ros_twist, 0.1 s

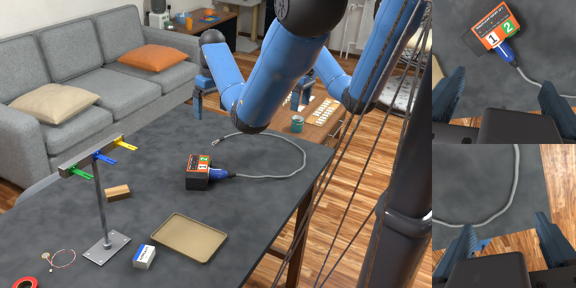R 433 -392 193, -1 6 -100, 8 -99 -6, 75. L 530 -18 263, 0 0 -100, -12 -99 0, 94. Base. Camera -287 826 860, 58 -62 -52, -72 -69 2

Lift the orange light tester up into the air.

right_twist: {linear: {x: 0.048, y: 0.214, z: 0.002}, angular: {x: 0.30, y: 0.06, z: 0.37}}
right_gripper: {position: 0.075}
left_twist: {linear: {x: -0.004, y: 0.046, z: -0.111}, angular: {x: 0.00, y: 0.00, z: -0.49}}
left_gripper: {position: 0.094}
cmd_vel: {linear: {x: 0.000, y: 0.000}, angular: {z: 0.00}}
